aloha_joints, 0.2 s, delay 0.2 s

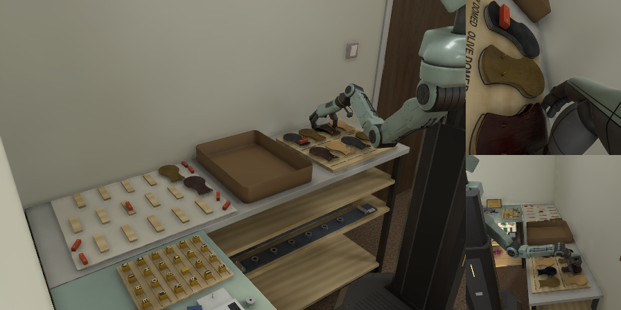R joints 115 41 69 28 -76 -77, -149 -717 44, -29 -31 -90, 72 -70 1, 80, tips 20 5 149, 31 107 150, 8 102 150, -13 49 78. Torso joints 564. Base. Camera 1285 694 879, -47 -76 -45, -85 53 -2
[2.000, 0.719, 1.202, 0.491, -1.321, -1.350, 0.70, 0.020, 0.005, 0.149, 0.031, 0.107, 0.150, 0.008, 0.102, 0.150, -0.013, 0.049, 0.078, 0.564, 0.000, 0.000, 0.000]

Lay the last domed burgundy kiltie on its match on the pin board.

[2.014, 0.763, 1.115, 0.535, -1.336, -1.340, 0.72, 0.020, 0.005, 0.149, 0.031, 0.109, 0.150, 0.008, 0.104, 0.150, -0.013, 0.049, 0.078, 0.564, 0.000, 0.000, 0.000]
